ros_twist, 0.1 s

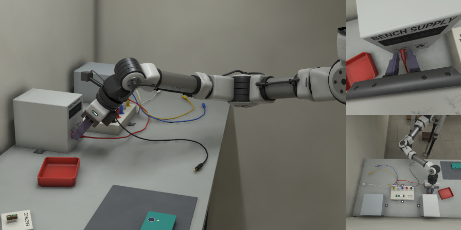R 903 104 51, 60 10 -79, 17 -98 1, 22. Camera 303 1064 524, 31 -89 -34, -93 -35 6

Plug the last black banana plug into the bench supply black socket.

twist: {linear: {x: -0.033, y: 0.003, z: 0.063}, angular: {x: 0.00, y: 0.00, z: 0.00}}
gripper: {position: 0.022}
